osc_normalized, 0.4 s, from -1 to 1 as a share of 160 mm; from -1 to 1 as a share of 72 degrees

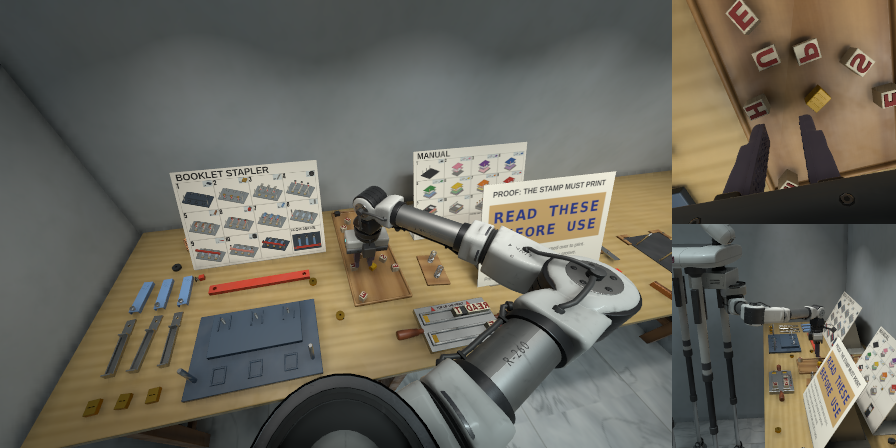R 687 -38 858, 1 0 -100, 20 -98 1, 28. Base. Camera 252 7 1421, 72 6 -69, 8 -100 0

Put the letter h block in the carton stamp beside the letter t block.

[0.065, 0.136, -0.035, -0.003, 0.014, 0.110, 0.50, 0.000, 0.000, 0.000]
